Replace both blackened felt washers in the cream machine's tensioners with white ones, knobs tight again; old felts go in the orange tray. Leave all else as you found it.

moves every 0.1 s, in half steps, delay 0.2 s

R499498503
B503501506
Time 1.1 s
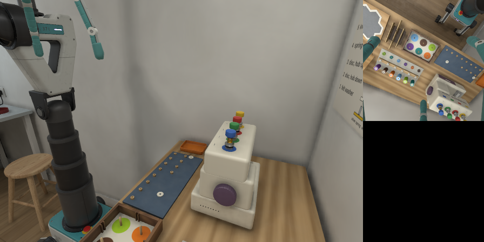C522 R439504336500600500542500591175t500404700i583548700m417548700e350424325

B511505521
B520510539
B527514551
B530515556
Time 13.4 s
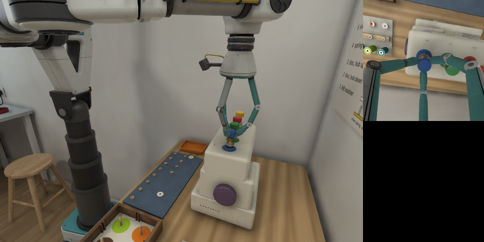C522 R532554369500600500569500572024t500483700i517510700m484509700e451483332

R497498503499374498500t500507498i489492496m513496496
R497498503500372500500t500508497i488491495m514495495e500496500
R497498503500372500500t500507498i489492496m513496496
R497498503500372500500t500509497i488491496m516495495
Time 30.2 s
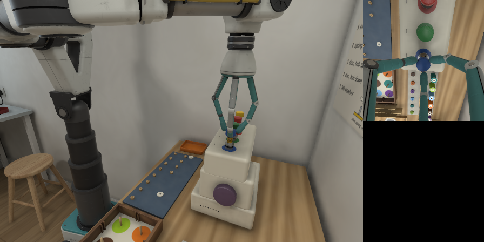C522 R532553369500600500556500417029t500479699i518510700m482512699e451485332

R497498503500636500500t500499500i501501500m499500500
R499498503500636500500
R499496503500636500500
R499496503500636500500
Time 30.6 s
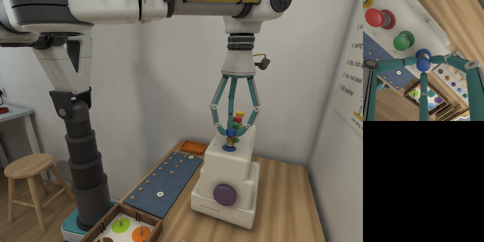C522 R532554369500600500477500403030t500479699i519510700m481512699e451484332

R497496503500636500500t500499501
R497498503498636501500i501501500
R497498503498636501500t500499500m499500500
R499498503500636500500e503492501
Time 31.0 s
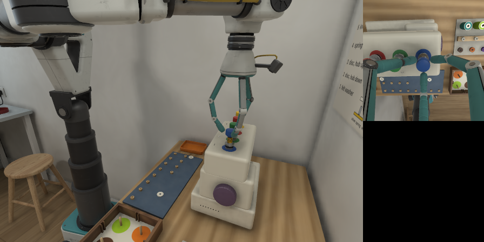C522 R532553369500600501412500452032t500478700i519511700m481512699e451484332

R499498503500636500500
R499496503500636500500
R497498503500636500500
R497498503500636500500
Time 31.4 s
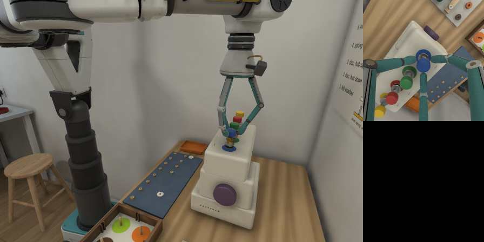C522 R532554369500600500403500523033t500477699i520512700m480512699e451483332

R497498503498636501500
R497496503500636500500
R499496503500636500500
R499496503500636500500t500502500i497498500m502499500
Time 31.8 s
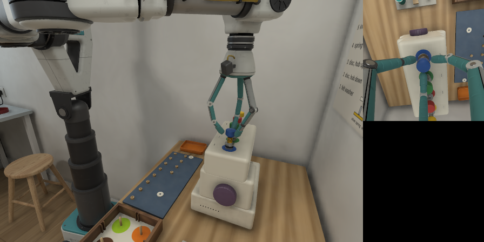C522 R532554369500600500461500592033t500477699i520512700m480512699e451483332

R499498503500636500500t500504500i495497500m504497500
R497498503500628500500t500504500i495497500
R497498503500590500500t500504500i496498500m504498500
R499498503500538500500t500501500i497499499m502499499
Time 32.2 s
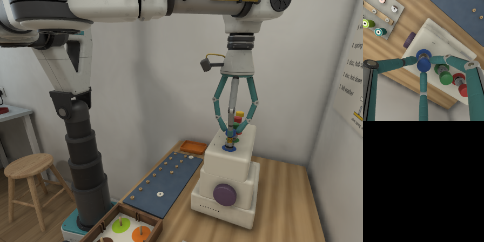C522 R532553369500600500532500595029t500479699i518510700m482511699e451483332

R499498503500468500500t500505498i490496496m508494497
R499498503500412500500t500510497i484492494m514490495
R498498501500378500500t500511497i484492494m514490495
R498496501500368500500i485490495m515493495
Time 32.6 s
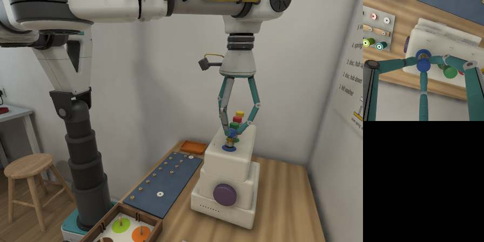C522 R532554370500600500555500584024t500482699i516509700m484509699e451483332

R499496503500366500500i485490494m516493494e500496500
R499496503500364500500t500510497i485489494m517493494
R499496503499364498500
R497496503499364498500t500511496m518493494
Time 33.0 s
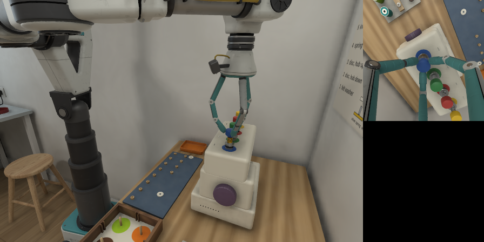C522 R532554369500600500478500598023t500483699i515509699m483508699e451483332

R497496503499364498500i484490494
R497496503500362500500
R497496503498362501500t500512496i483489493m518492493
R497496503500364500500
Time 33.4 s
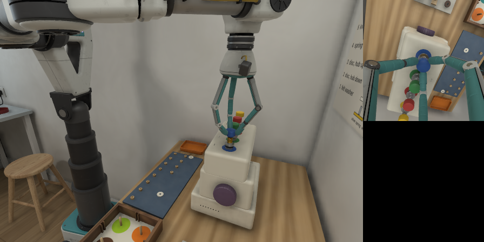C522 R532554369500600500413500549022t500483699i515508699m484508699e451483332

R497496503500364500500
R497496503500364500500
R497496503500364500500
R497496503500364500500e497496499
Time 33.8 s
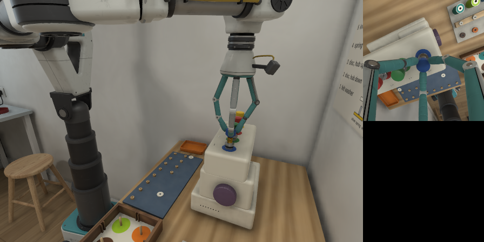C522 R532553369500600500405500468022t500482699i515508699m484508699e451484332

R496496501500364500500
R496496501500364500500
R496496501500364500500m518494494
R496496501500364500500
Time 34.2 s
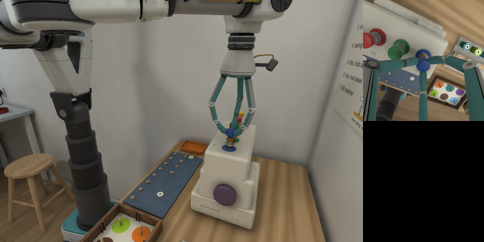C522 R532554369500600500460500408022t500482699i516507699m484508699e451483332

R496496501500364500500
R496496501500364500500
R496496501500364500500i482491493m516492494
R496496501500362500500
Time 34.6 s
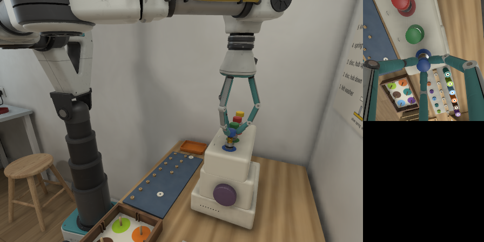C522 R532553369500600500541500409022t500482698i516507699m485509699e451484332

R498496501500362500500
R498496501500372500500
R498496501500410500500
hold
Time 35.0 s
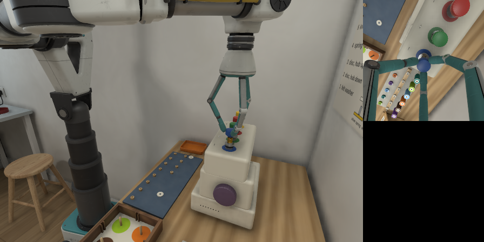C522 R532553370500600500592500460022t500483698i516508699m485509699e451484332

hold
hold
hold
Rt500509498i486493495m513494496
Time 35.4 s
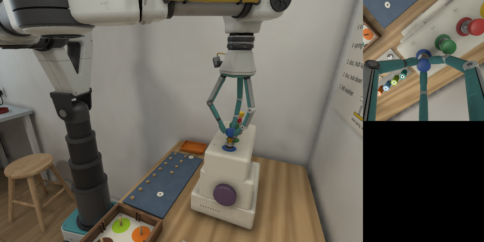C522 R532553369500600500600500499022t500483698i516508699m485509699e451485332

R499496503500508500500t500503499i495497499m504498499
R499496503500544500500t500499500i501500500m499500500
R499496503500586500500t500499500i501500500m499501500
R497498503500616500500t500499500i501501500m498501500
R497498503500626500500t500499500
R497498503500628500500
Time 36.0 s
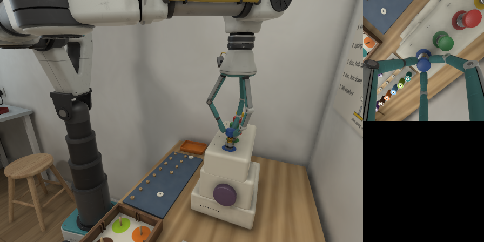C522 R532553369500600500599500484026t500481699i518508700m484510699e451485332

R499498503500628500500
R499498503498628501500
R499496503498630501500
R497496503500630500500
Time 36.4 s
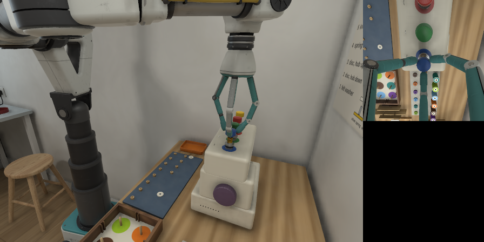C522 R532553369500600500552500415028t500480699i519509700m482511699e451485332

R497496503500630500500t500501500
R497498503500628500500e500496500
R499498503500628500500
R499498503500628500500t500501499
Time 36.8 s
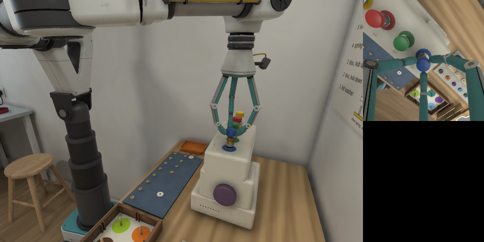C522 R532553369500600500485500401028t500480699i519509700m482511699e451485332

R499498503500630500500
R499498503498630501500
R499496503498630501500
R497496503498628501500
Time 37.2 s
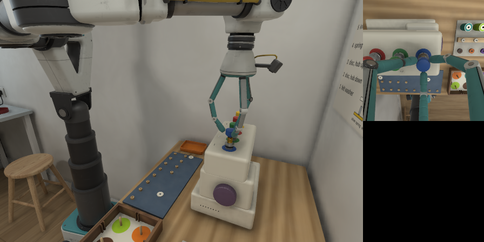C522 R532553369500600501420500441028t500480698i519509700m482511699e451485332

R497496503499628498500
R496498501499628498500
R499498503500630500500
R499498503500630500500
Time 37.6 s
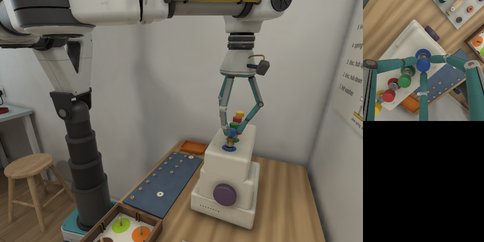C522 R532553369500600500403500525028t500480698i519509700m482511699e451485332

R499498503500630500500t500499501i496499499m502498500
R497498503500628500500t500501501i495499499m504497500e503496501
R497496503500622500500t500502501
R499496503500584500500t500503501i499501500m499500500
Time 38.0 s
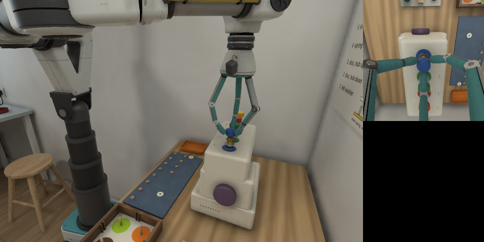C522 R532553369500600500450500587027t500480698i518509700m482511699e451485332

R499498503500536500500t500499500i499500500m501498499
R498498501500470500500t500504498i492496497m507494497
R497498503500416500500t500509496i486493495m514491495
R499496503500384500500t500505498i491496497m509494497
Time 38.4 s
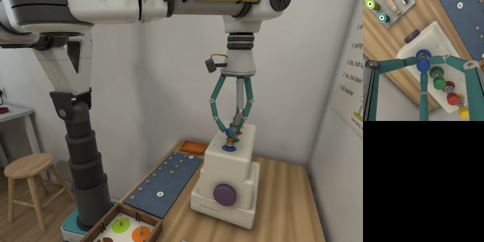C522 R532553369500600500503500600026t500481700i517509700m483511700e451484332

R499496503500374500500t500505499i491494497m511495497
R499496503500372500500t500507499i490493497m513494496
R499496503500370500500t500508498i489492496m514494495
R499496503500370500500m514494496
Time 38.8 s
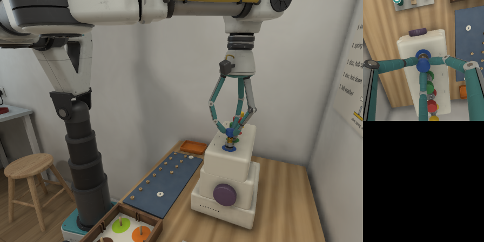C522 R532553369500600500447500585023t500482698i515509699m483509699e451484332

R497496503499370498500
R497496503499372498500
R497496503499372498500
R497496503500372500500
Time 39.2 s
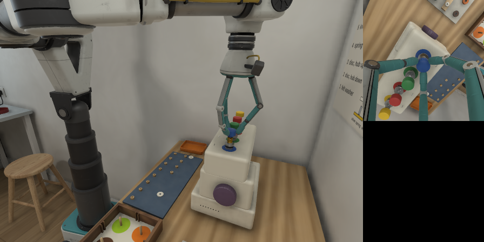C522 R532553369500600500402500522023t500482699i515508699m484509699e451485332

R497496503500370500500
R497496503500370500500
R497496503500370500500e500496500
R497496503500370500500
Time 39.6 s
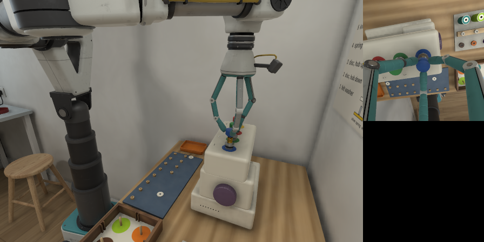C522 R532553369500600500416500446023t500482699i515508699m484509699e451485332

R497496503500372500500
R497496503500372500500t500510497i486492495m514494495
R497496503500372500500t500508498i488493496m513495496
R497496503500370500500m512494496
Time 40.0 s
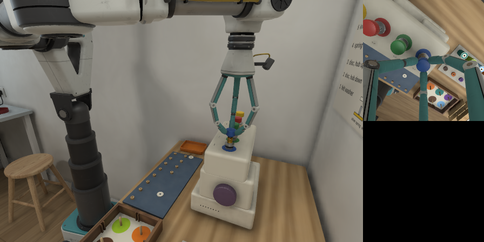C522 R532553369500600500479500402023t500482699i516508699m485509699e451485332

R496494501500370500500t500510497i486492495m514493495
R496494501500370500500t500508498i487493496m512493496
R496492501500370500500
R496492501500372500500t500509497i485492495m514492495
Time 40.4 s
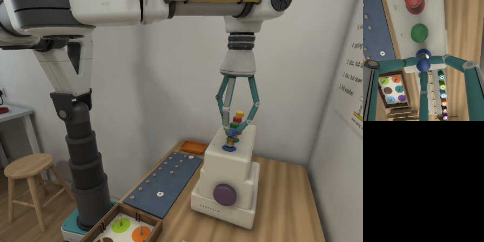C522 R532553369500600500555500417023t500482699i516508699m485510699e451485332

R496490501500378500500t500511497i483491494m515491494
R497492503500414500500t500512496i482490493m517490493
Rm517489493
R499498503t500509497i484492494m514490494
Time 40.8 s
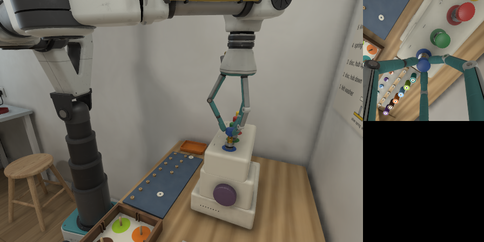C522 R532553369500600500596500471023t500482699i516508700m485510699e451485332

Rt500507498i487494495m511492495
hold
hold
R499496503i488494496
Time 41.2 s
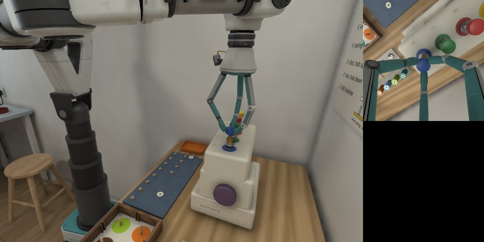C522 R532552369500600500600500499022t500482699i516507699m485510699e451485332

R499492503
R497480503
R491470505499502498500
R471470515500512500500
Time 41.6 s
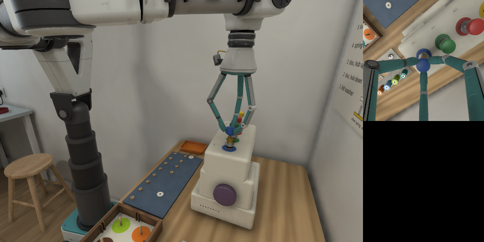C522 R532552369500600500600500498023t500482699i515508699m484510699e451485332

R448478526500528500500e475488473
R422490537500552500500
R409504548500572500500
R408526557501592502500
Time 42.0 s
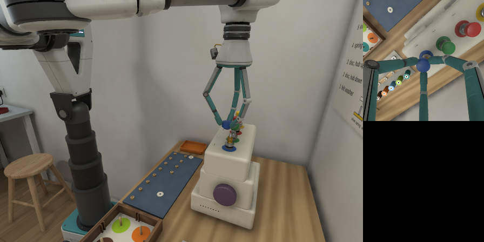C522 R528548371500600500600500492023t500482699i515508699m484509699e449483330

R419546564501606502500t500508498i487493496m513492496
R434564569501616502500t500510497i485492495m515491495
R444574569501622502500t500511497i483492494m517490494
R451580569500626500500t500512496i483491493m518490493e506534504
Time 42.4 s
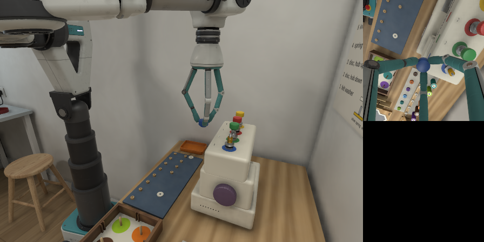C522 R513551380500600500583500444023t500482699i515508699m484509699e444484325

R455582568500628500500e510536509
R457584569500628500500e514540514
R457584569500624500500m517489493e514544516
R457584569500618500500e515546518
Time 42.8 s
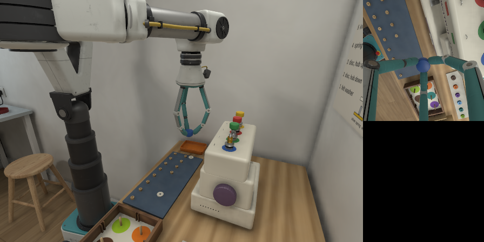C522 R504566392500600500521500402022t500482698i515507699m485510699e445490326

R457584569500610500500e516548522
R458584566500598500500
R459584564500584500500
R466582553500558500500
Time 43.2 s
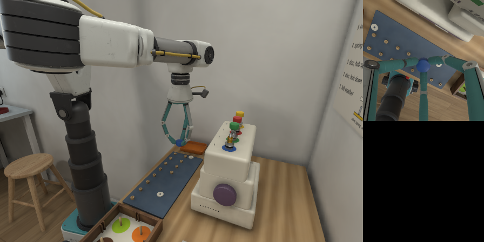C522 R496581404500600500451500413022t500482698i515507699m485509699e449498330

R475574541500534500500
R485556523t500509498i485493495m515491495
R493538511t500507498i488494496m512492496
R497518503
